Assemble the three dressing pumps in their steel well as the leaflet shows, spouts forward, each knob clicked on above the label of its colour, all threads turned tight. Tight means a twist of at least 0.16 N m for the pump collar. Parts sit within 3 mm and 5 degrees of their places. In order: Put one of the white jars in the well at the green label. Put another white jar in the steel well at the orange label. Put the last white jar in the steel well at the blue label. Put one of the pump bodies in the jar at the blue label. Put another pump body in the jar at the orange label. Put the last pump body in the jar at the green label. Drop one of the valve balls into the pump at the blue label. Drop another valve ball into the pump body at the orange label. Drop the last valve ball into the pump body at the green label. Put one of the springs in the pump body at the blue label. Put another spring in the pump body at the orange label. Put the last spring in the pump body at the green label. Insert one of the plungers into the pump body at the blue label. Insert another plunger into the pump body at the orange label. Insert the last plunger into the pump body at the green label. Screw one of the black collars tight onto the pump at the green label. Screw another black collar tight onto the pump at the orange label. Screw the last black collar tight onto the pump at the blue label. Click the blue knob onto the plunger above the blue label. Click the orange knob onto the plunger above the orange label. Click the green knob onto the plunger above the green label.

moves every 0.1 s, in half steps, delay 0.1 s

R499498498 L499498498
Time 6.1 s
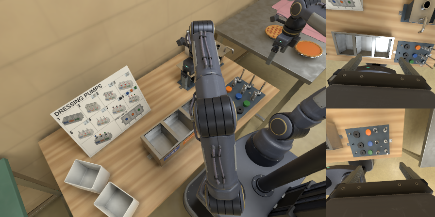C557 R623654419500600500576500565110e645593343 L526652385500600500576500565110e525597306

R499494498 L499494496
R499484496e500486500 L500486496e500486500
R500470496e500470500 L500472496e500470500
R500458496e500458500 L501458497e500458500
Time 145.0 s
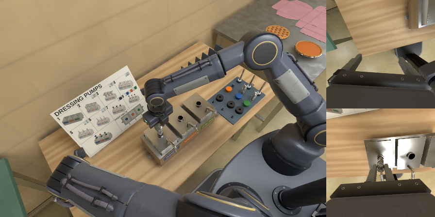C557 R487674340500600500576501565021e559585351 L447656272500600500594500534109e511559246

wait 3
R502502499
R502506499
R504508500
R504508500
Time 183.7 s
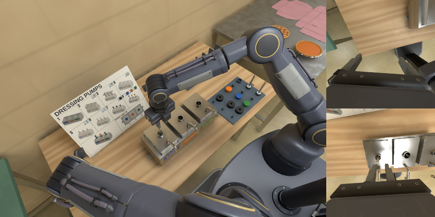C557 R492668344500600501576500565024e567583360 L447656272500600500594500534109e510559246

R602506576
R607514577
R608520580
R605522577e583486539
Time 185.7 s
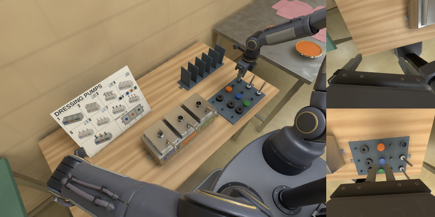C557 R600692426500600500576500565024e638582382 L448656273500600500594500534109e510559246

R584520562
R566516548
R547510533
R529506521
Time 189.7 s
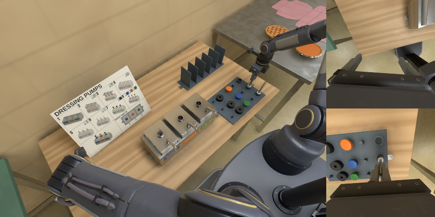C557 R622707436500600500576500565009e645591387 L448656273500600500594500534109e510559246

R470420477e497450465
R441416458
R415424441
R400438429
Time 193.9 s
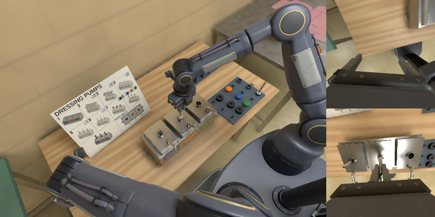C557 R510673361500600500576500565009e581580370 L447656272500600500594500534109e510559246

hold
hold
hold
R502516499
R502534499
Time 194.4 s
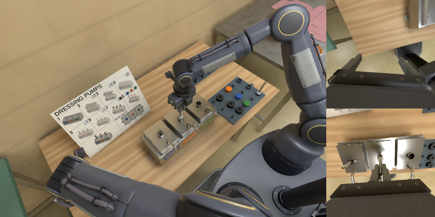C557 R510674361500600500576500565009e580580370 L447656272500600500594500534109e510559246

R504548499
R504548499
R504540499
R503526501500500500512
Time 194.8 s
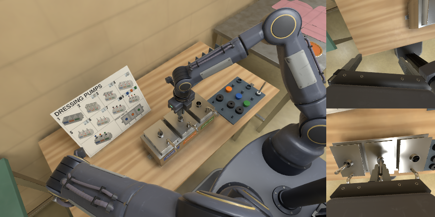C557 R510682361500600500576500565009e577583371 L447656272500600500594500534109e510559246

R503512501
hold
hold
hold
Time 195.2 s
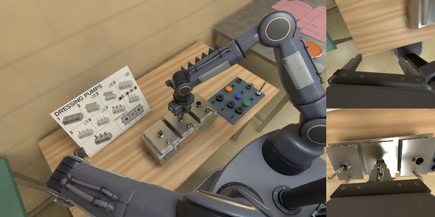C557 R510686361500600500576500565021e576585371 L447656272500600500594500534109e510559246

hold
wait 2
R502480499
R504458499501500502503
R504434499
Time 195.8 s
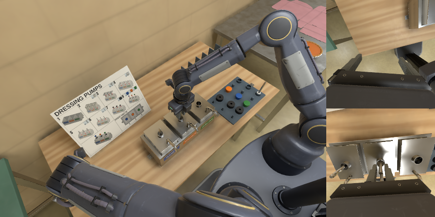C557 R510682361500600500576500565021e577583371 L447656272500600500594500534109e510559246

R506422500e531474497
R521428509e539474502
R542446525
R573468540
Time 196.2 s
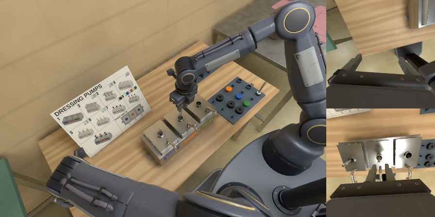C557 R514668363499600501576500565024e586577370 L447656272500600500594500534109e510559246

R597486552
R611504560
R617514564
R620522565499500498500
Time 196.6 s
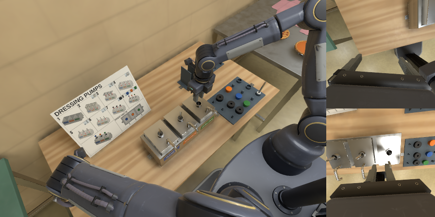C557 R536668375499600501576500565024e605571372 L447656272500600500594499534109e510559246

R617526564
R614530563e576496503
R614532561
R612534562
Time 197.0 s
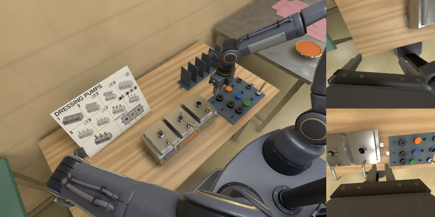C557 R560674388500600500576500565024e621569372 L447656272500600500594500534109e510559246

R614536563
R614538563
R614538561
R611536560
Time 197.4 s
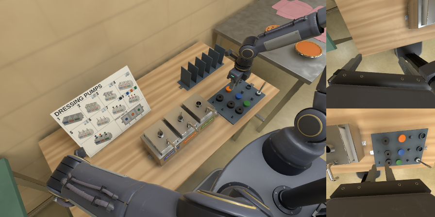C557 R580681400500600500576500565024e629569371 L447656272500600500594500534109e510559246

R614536561
R612536562
R614536563e545528517
R608532559
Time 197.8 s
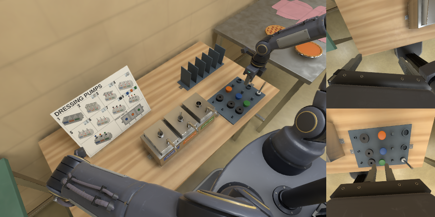C557 R607690414500600500576500565024e640574373 L447656273500600500594500534109e510559246

R605530556
R587524548
R573520540
R549514528
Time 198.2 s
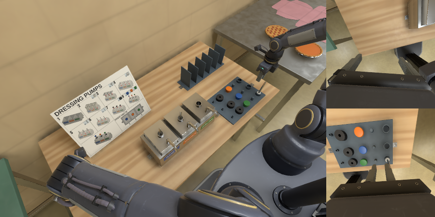C557 R626696425500600500576500565024e647580376 L448656273500600500594500534109e510559246

R532508517
R516502507
hold
hold
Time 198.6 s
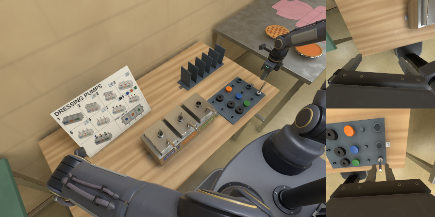C557 R630697427500600500576500565024e649581377 L448656273500600500594500534109e510559246

hold
hold
hold
R499498496
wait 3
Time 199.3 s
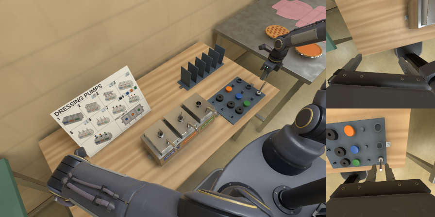C557 R630697427500600500576500565024e649581377 L448656273500600500594500534109e510559246

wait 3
R509494486
R519494476
R519514478
R511540485
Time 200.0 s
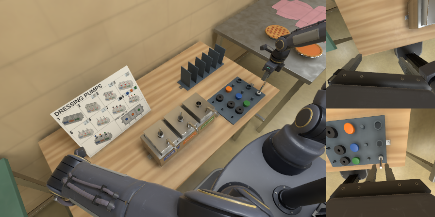C557 R632697424500600500576500565024e650580375 L448656273500600500594500534109e510559246

R505558492
R503558497
R501546497
R501530497
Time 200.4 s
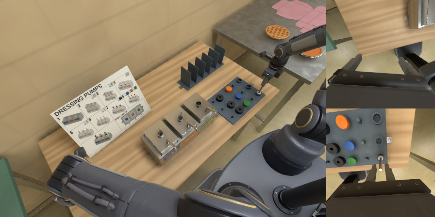C557 R633708423500600500576500565024e650586381 L448656273500600500594500534109e510559246

R499514498
hold
hold
R501498497500500500476
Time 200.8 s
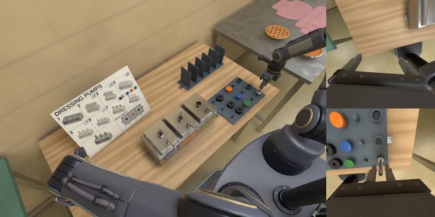C557 R633711423500600500576500565024e650588382 L448656273500600500594500534109e510559246

hold
hold
hold
hold
hold
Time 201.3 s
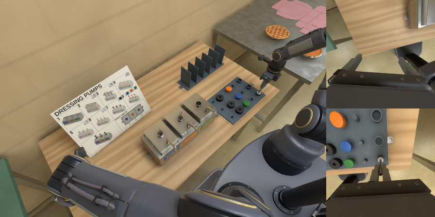C557 R633711423500600500576500565009e650587382 L448656273500600500594500534109e510559246

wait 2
R502482499
R499460498
R489436494
R473424487e495454459
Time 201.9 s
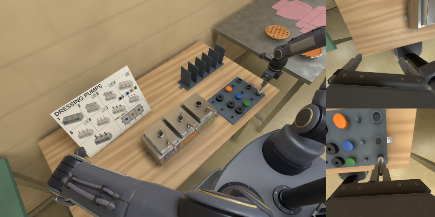C557 R632704422500600500576500565009e649583378 L448656273500600500594500534109e510559246

R446422476
R420426464
R400436457
R393448451
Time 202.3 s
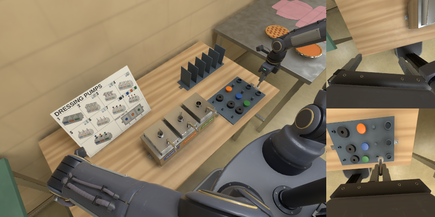C557 R617689416500600500576500565009e644573370 L448656273500600500594500534109e510559246

R391458450
R389464451
R384466450
R388466449
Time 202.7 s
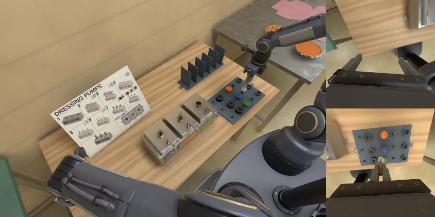C557 R593681406500600500576500565009e636569368 L447656273500600500594500534109e510559246

R389464451e465500509
R391464452e463502514
R387462451
R389462451
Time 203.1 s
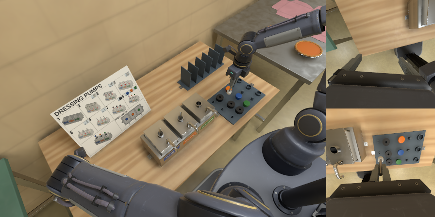C557 R569674396500600500576500565009e627568370 L447656273500600500594500534109e510559246

R386462450
R391466452
R398474453
R406484457
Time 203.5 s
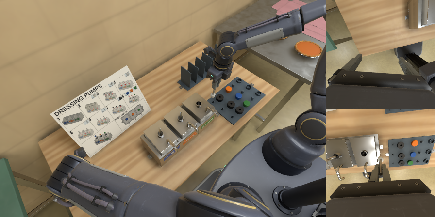C557 R546667386500600500576500565009e613570373 L447656272500600500594500534109e510559246

R427500466
R450516476
R476524488e473520515
R492524497
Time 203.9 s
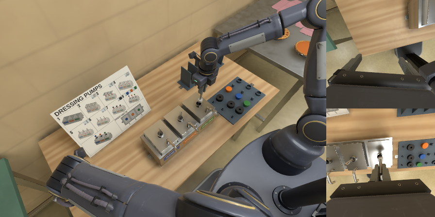C557 R534669381500600500576500565009e603574375 L447656272500600500594500534109e510559246

R502514499
hold
hold
hold
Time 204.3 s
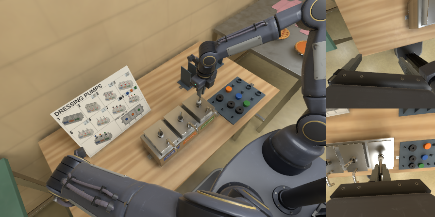C557 R534671381500600500576500565009e603575376 L447656272500600500594500534109e510559246

hold
R503500501
R503500503
hold
R504498500
hold
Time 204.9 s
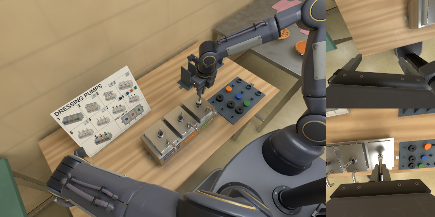C557 R534671381500600500576500565009e603575376 L447656272500600500594500534109e510559246

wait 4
R502500499
R502504499
R502508499
R502510499
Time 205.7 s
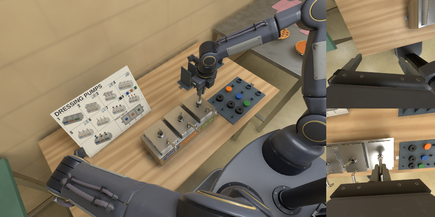C557 R534672381500600500576500565009e602575376 L447656272500600500594500534109e510559246

R502506499
hold
hold
R502516499
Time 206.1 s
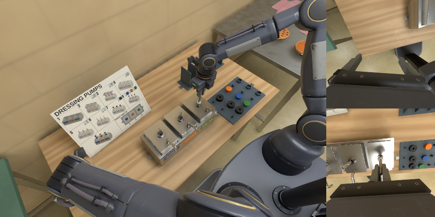C557 R534673381500600500576500565009e602575376 L447656272500600500594500534109e510559246

R502534499
R502548499
R502550499
R502540499
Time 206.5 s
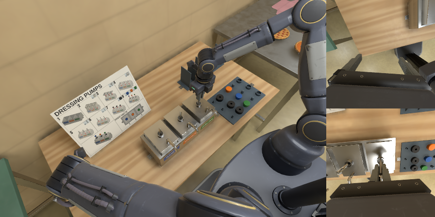C557 R534682381500600500576500565009e598579379 L447656272500600500594500534109e510559246

R502526499500500500512
R502512499
hold
hold
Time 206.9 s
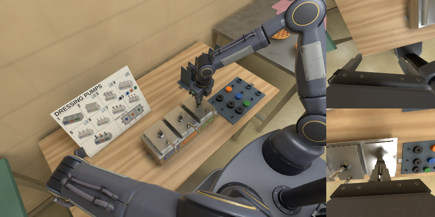C557 R534686381500600500576500565010e597580380 L447656272500600500594500534109e510559246

hold
hold
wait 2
R502482499
R502462499
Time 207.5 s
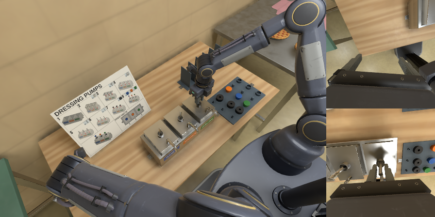C557 R534686381500600500576500565021e597580379 L447656272500600500594500534109e510559246

R502440499
R504430499500500500535
R513440499500498500500
R522462502
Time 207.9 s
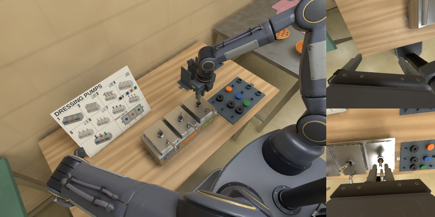C557 R534674381500600500576500565021e603574375 L447656272500600500594500534109e510559246

R544494509500492500500e537492503
R564524516500486500500
R577552528500478500500
R582572539500474500500
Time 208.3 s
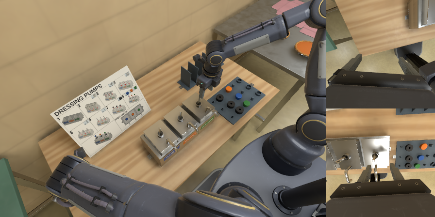C557 R544674384500600500571500571056e611574377 L447656272500600500594500534109e510559246

R571584552500472500500
R559588563500470500500
R544588575500470500500
R535584581500472500500
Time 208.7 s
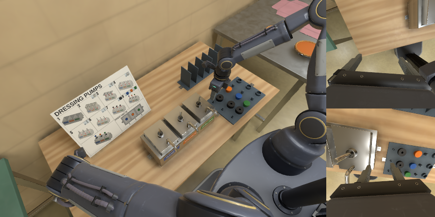C557 R558692396500600500554500584056e615582385 L447656272500600500594500534109e510559246

R533582580500472500500e511572551
R536578572501474502500e515570546
R535568557503480501500e516558535
R533552541502488499500
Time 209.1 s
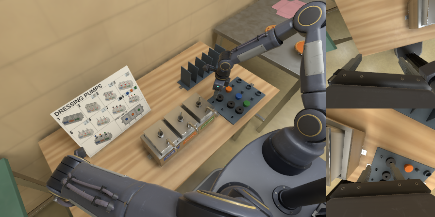C557 R565710412500600499537501593056e618596395 L447656273500600500594500534109e510559246

R525536525
R517524517
R509510507
hold
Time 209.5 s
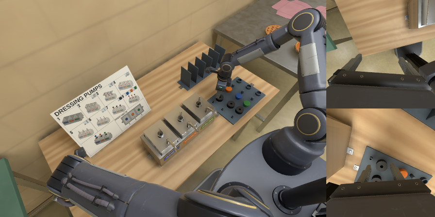C557 R570717417500600499533500594056e619601397 L448656273500600500594500534109e510559246

hold
hold
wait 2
R499498498
hold
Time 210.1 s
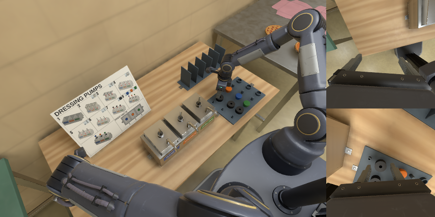C557 R570717417500600500533500594056e619601397 L447656273500600500594500534109e510559246

hold
hold
R512508493
R524518489501498502500
R522532489
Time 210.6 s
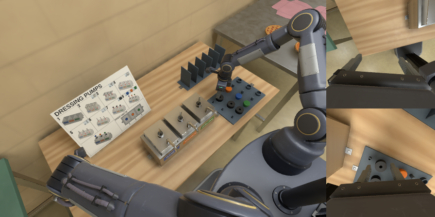C557 R571718416500600500533500594056e620601397 L447656273500600500594500534109e510559246

R510542494
R501540497
R502530499
R502516499
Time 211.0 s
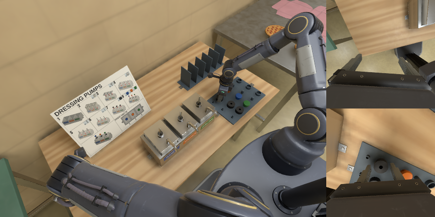C557 R573726415500600500533500595056e618606399 L447656273500600500594500534109e510559246

hold
hold
R500498500500500500474
hold
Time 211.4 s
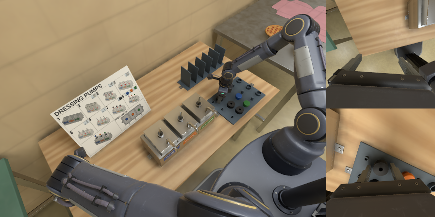C557 R573728415500600500533500595056e618606399 L448656272500600500594500534109e510559246

R501498497
hold
hold
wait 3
R500478500
